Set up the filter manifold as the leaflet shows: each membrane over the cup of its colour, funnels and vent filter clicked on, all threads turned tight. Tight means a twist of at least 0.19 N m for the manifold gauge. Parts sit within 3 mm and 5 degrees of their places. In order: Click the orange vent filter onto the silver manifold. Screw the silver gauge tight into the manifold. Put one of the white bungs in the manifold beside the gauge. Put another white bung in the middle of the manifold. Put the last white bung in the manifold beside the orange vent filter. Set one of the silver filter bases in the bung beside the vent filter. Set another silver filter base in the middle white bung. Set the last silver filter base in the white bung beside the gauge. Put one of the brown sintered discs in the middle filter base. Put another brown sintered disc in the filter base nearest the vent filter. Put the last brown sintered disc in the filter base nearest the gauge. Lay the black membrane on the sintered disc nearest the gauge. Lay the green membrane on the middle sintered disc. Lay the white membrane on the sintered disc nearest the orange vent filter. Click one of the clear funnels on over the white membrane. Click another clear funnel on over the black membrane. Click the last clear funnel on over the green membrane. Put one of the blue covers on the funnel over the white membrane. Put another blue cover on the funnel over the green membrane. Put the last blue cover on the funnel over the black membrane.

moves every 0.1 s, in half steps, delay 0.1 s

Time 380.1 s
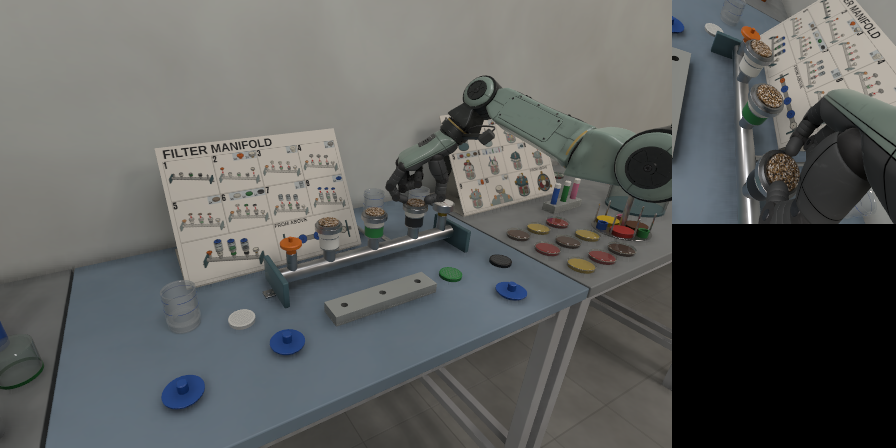C525 R545585454500600500400500509021t523528630i523582631m508554576r487552567e617539382

R499500498t500498500i500501500
R499496498t500498500i499502500
R500480500t500497500i499504500
R506464499t499494502i499508501m500499504r500498503
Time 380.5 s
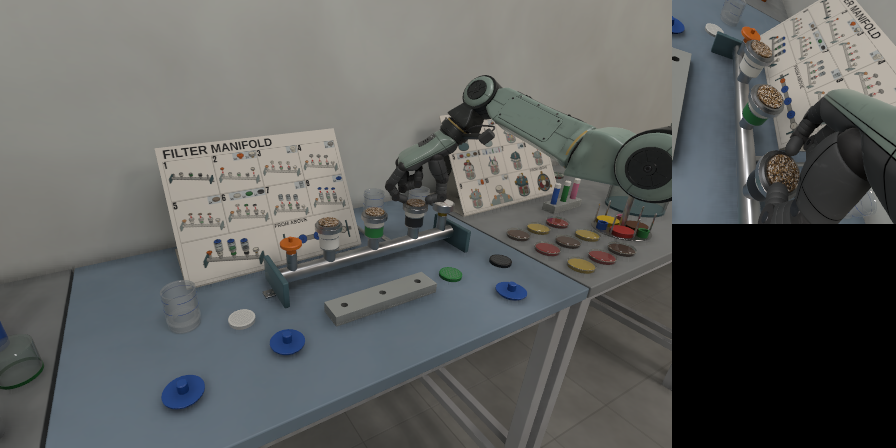C525 R545584454500600500400500509024t523526629i523583630m508554576r487552568e617540381

R529458494499502498500i499507502m500498508r500499506
R555466490499506498500t499497501m500498509r500499506
R580488485500506500500t499500500m500500507r500499507
R594510481498506501500m500500505
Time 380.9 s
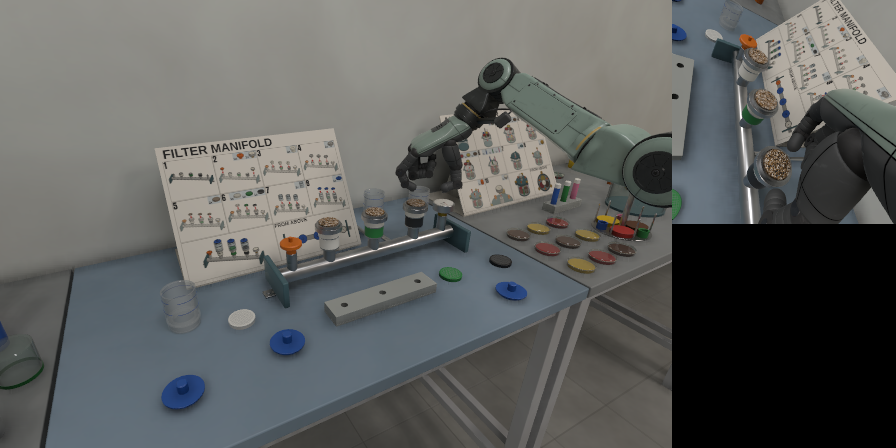C525 R554576452500600501401500512031t522521631i521591632m508552585r487550574e619541380

R597526479498508501500m500500504r500499504
R597534479499508498500
R594542478499506498500
R589548481499506498500
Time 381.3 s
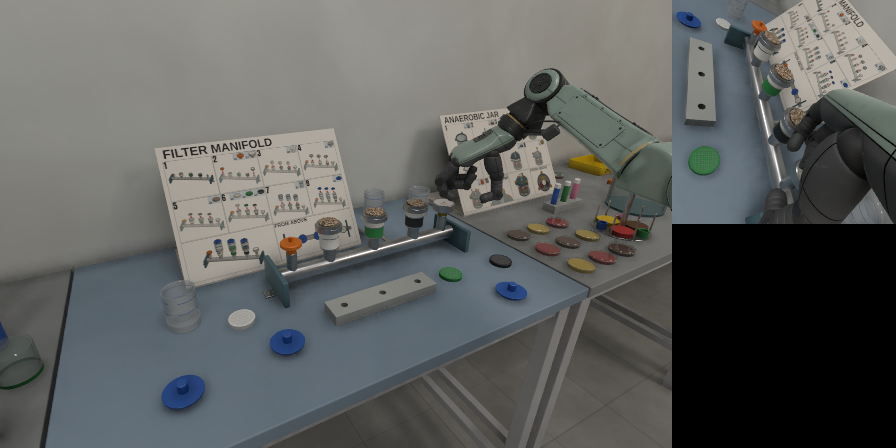C525 R575582448499600500401499517031t521521631i521591632m508552589r487549579e629545369

R580550485
R569546486499504498500
R551540488
R535530493501502497500
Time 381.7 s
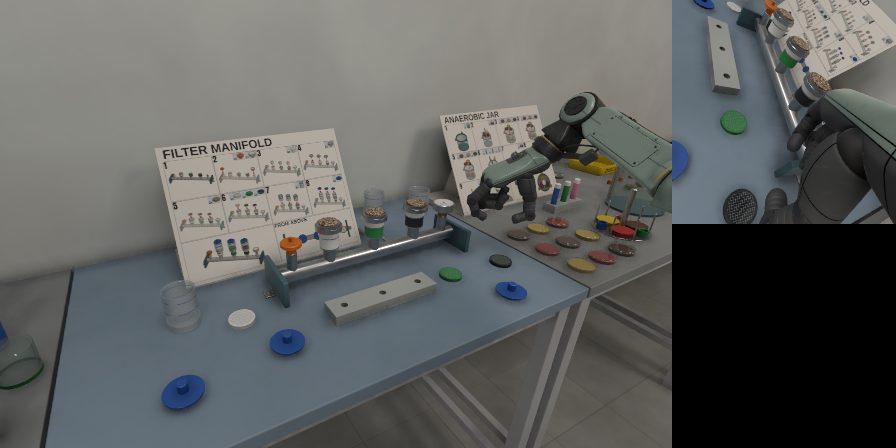C525 R592592444499600500402499521031t521521631i521591632m508552590r487549579e634547359

R519516496
hold
hold
hold
R500500500
